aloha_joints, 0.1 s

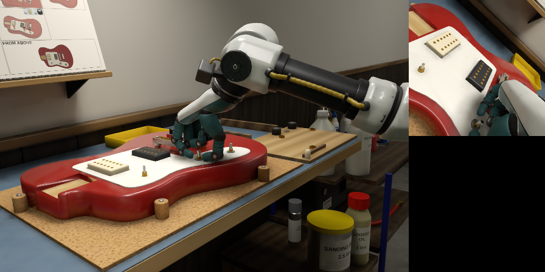R joints 21 -1 89 -13 -75 19, 553 -261 48, 0 0 -100, 94 -34 0, 11, tips 17 28 107, 18 65 107, 7 43 69, -10 41 62, -21 40 56. Torso joints 441. Base. Camera 343 369 258, 29 -93 -24, -96 -29 -4
[0.373, -0.012, 1.548, -0.228, -1.307, 0.335, 0.12, 0.017, 0.028, 0.107, 0.018, 0.065, 0.107, 0.007, 0.043, 0.069, -0.010, 0.041, 0.062, -0.021, 0.040, 0.056, 0.441, 0.000, 0.000, 0.000]

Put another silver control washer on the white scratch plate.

[0.373, -0.012, 1.550, -0.227, -1.309, 0.334, 0.13, 0.017, 0.029, 0.107, 0.017, 0.068, 0.108, 0.007, 0.044, 0.073, -0.010, 0.040, 0.065, -0.021, 0.039, 0.058, 0.441, 0.000, 0.000, 0.000]
